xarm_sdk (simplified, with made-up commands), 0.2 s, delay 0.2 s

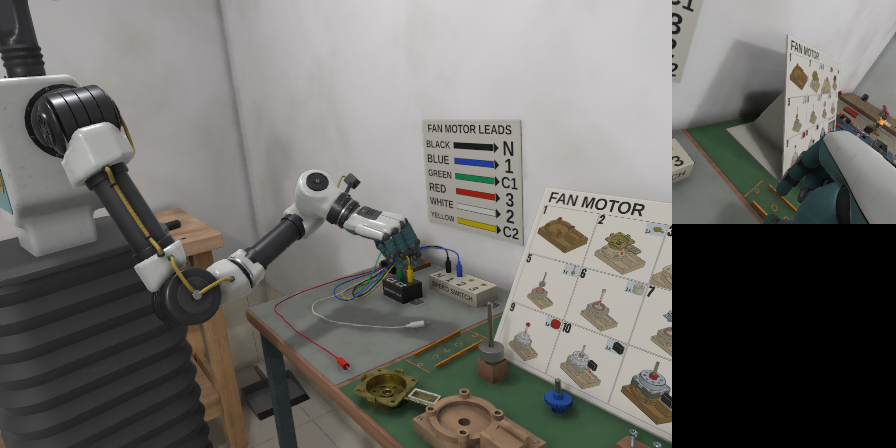R 450 -462 137, 27 -26 -93, 21 -92 32, 9, tips 15 30 124, 15 64 125, 6 44 74, -10 40 66, -22 39 60. Base. Camera -238 -1082 480, 62 74 -26, 74 -66 -12
arm.set_servo_cartesian([449.9, -462.1, 137.2, 161.1, -11.1, 16.9])
arm.set_gripper_position(81)
arm.move_thumb(15.5, 29.8, 124.4)
arm.move_index(15.4, 64.0, 125.0)
arm.move_middle(6.4, 43.8, 74.1)
arm.move_ring(-9.7, 40.4, 66.1)
arm.move_little(-21.6, 38.7, 59.6)
base.move(0.0, 0.0, 0.0)

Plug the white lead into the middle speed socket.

arm.set_servo_cartesian([449.8, -462.5, 128.3, 158.4, -3.1, 32.7])
arm.set_gripper_position(76)
arm.move_index(15.2, 63.9, 124.9)
arm.move_middle(6.3, 43.3, 73.6)
arm.move_ring(-9.7, 40.4, 66.2)
arm.move_little(-21.5, 38.6, 59.6)
